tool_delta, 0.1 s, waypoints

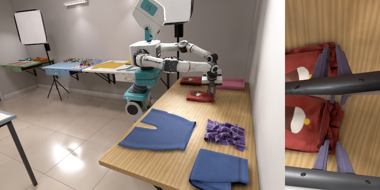R 472 538 1198, 18 93 33, 93 -5 -36, 18. L 516 541 1319, 7 100 3, 93 -5 -36, 18. Base. Camera 1369, -3 38 92, 100 8 0

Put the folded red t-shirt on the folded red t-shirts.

R501504497501501501500 L500504497498500500500 B500500500
